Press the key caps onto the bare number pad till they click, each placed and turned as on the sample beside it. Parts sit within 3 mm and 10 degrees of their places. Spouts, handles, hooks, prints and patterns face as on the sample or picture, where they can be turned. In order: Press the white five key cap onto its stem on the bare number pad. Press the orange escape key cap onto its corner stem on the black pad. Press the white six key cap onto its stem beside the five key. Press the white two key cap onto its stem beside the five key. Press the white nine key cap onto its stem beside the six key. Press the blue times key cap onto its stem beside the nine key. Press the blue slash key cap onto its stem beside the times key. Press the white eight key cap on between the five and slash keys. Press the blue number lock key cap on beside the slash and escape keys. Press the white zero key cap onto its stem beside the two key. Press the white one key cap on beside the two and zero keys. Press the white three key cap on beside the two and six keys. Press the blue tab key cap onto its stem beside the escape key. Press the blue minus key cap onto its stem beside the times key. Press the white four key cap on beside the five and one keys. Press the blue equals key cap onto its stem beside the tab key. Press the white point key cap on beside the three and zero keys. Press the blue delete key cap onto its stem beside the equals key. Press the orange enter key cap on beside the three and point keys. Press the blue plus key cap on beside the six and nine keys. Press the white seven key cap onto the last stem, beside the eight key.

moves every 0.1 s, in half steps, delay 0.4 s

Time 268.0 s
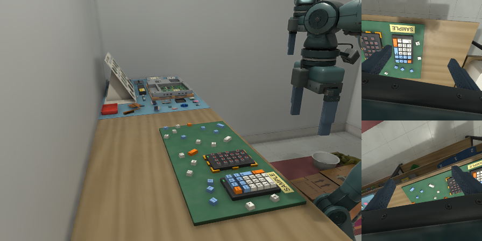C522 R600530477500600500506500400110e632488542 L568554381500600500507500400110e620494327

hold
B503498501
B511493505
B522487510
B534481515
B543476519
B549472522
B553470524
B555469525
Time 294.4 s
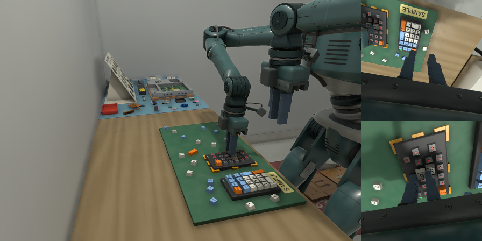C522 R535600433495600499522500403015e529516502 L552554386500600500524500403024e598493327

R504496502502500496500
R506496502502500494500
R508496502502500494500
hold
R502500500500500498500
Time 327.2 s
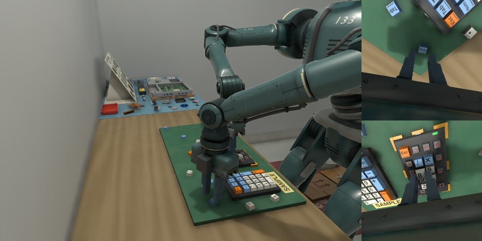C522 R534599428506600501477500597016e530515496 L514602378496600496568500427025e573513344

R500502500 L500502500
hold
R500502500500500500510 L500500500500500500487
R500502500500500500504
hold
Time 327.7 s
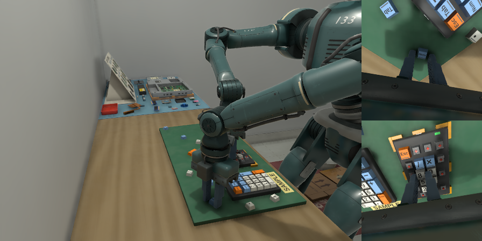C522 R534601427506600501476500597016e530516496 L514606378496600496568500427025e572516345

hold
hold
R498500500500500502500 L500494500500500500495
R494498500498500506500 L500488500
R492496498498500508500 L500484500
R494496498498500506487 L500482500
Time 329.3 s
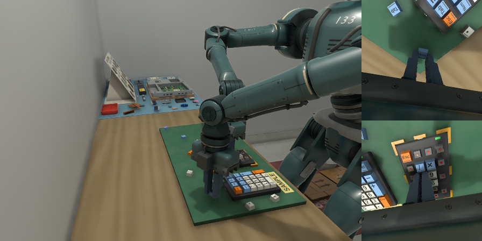C522 R533601427500600500477500597003e530515495 L514600378496600496568500427016e573512344

R500510502500500500521
R500504502
R500498508 L498498500
R499490524 L500490504500492500500
R500480538 L505482510500480500500
R499474556 L509480518502462500500
R498472574 L509484526504444500500
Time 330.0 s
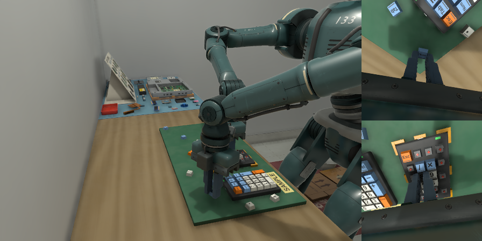C522 R533601427500600500476500597012e530515495 L514600378496600496568500427016e573512344

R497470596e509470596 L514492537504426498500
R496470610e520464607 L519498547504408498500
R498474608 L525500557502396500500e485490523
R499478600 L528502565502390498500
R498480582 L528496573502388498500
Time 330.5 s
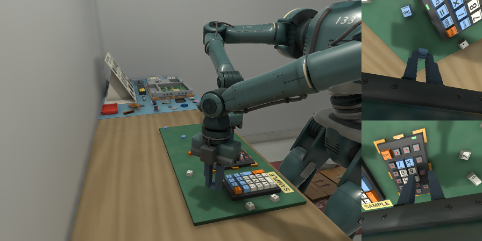C522 R532596439500600500477500597024e529511508 L515596382497600496585501448016e573510344

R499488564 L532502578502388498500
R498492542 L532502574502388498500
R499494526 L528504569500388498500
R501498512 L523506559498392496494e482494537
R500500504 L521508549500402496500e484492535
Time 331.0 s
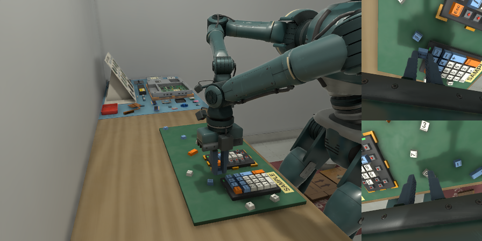C522 R531589467499600500476500597024e537505535 L522596398501600498592500539016e568508351

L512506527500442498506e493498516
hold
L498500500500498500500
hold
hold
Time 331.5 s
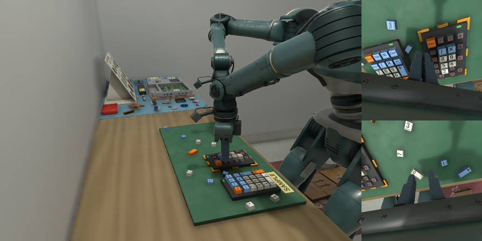C522 R531588473500600500476500597024e540504542 L528596414504600499525500597004e563507360

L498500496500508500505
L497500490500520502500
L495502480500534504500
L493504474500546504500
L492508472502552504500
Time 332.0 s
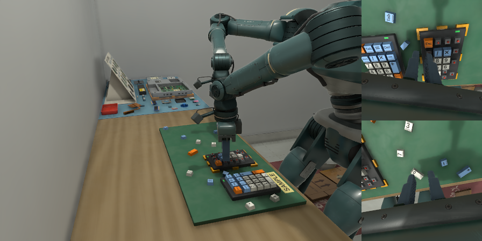C522 R531588473500600500476500597024e540504542 L529597417504600500509500600013e563507361

L493510474500550504500
L493512480500538502500
L495512488500524502500
L498514494
L500514498500504500500
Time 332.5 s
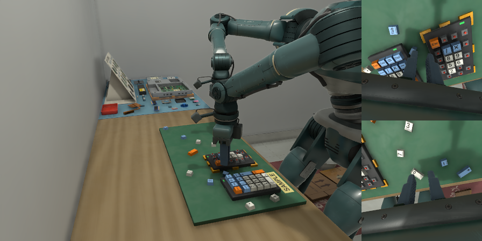C522 R531588473500600500476500597024e540504542 L527598411501600500541500591018e565508357

L500516500
L500514500
L500512500
L500508500
L500506500
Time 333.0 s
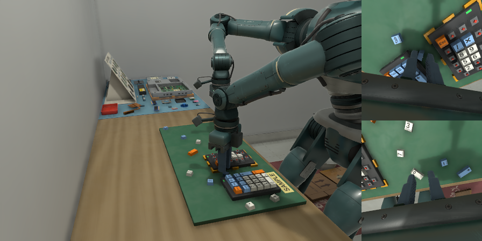C522 R531588473499600500476500597024e540504542 L526601408500600499559501581018e565510356

hold
L500502502
L502500502
L502498504
L502496504
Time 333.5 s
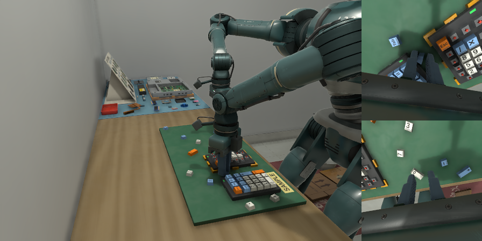C522 R531588473500600500476500597024e540504542 L526604408500600499559501581018e565512356

L504496506
L504496506
L504496506
L504496506
L504498506
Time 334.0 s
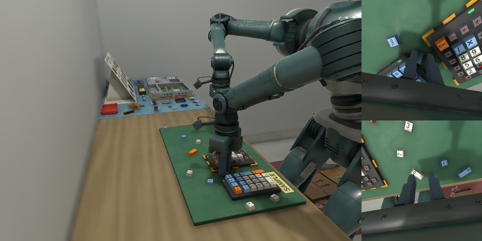C522 R531588473500600500476500597024e540504542 L527604409500600499559501581018e565512356

L506500508
L506500508
L504498506
L502494504
L502492502500500500503
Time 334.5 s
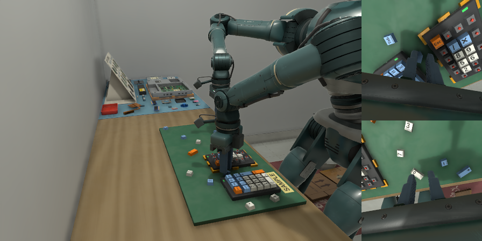C522 R531588473500600500476500597024e540504542 L528603411500600499559501581018e565511357

L504488496498500498500
L506486492496500494500
L505488490496500494500
L505492490496500494500
hold
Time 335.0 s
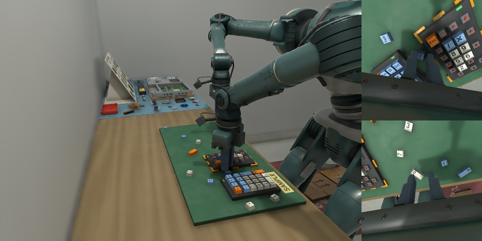C522 R531588473500600500476500597024e540504542 L529602412500600499559501581018e564510357

hold
hold
R502500500500494500500 L502508498
R506502500500486500500 L504516498
R512510497502474498500 L504522498
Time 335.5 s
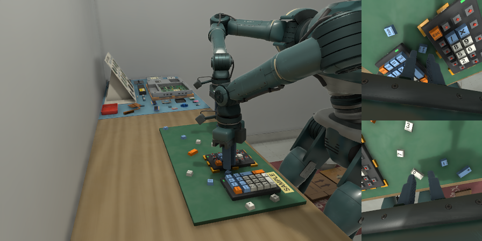C522 R531588473500600500476500597024e540504542 L530600410504600496559501581021e565509357

R518520495502462498500 L502524498
R524534495502450496500 L502520498
R528544492504442496500 L500514500e498502504
R524544495504446496500e485514473 L500510500e496500506
R520540495502456496500e487510477 L500506500500502500492
